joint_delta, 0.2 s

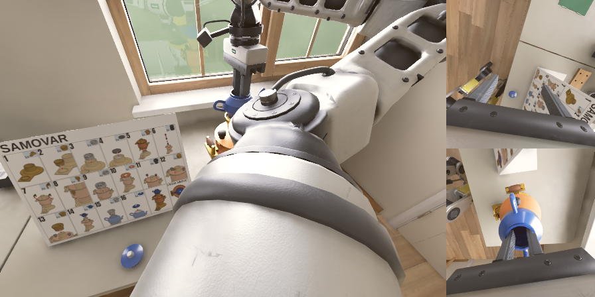R joints 68 136 -55 126 -66 96 -46, 151 -476 318, 0 0 -100, 68 -73 -1, 25. L joints 104 12 -92 65 -78 97 92, 524 48 305, 0 0 -100, 62 -78 0, 90. Torso joints 400. Base. Head -72 45. Camera 66 -77 526, 22 -67 -71, -95 -32 0

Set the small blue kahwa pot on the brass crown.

R502501489505493491500509 B500500500
